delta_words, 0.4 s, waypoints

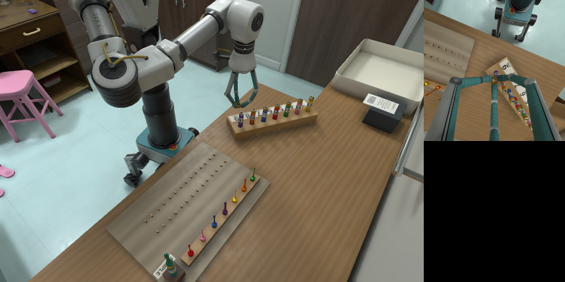R 87 569 693, -1 100 0, 74 0 67, 12, tips 0 -12 198, 11 7 199, -11 6 199. Base. Camera 724, -1 74 67, 100 1 0

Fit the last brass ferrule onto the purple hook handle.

R right 14 up 8 away 3 cw 1 tipright 1 close 12t500512496i483490493m518489492 B500500500
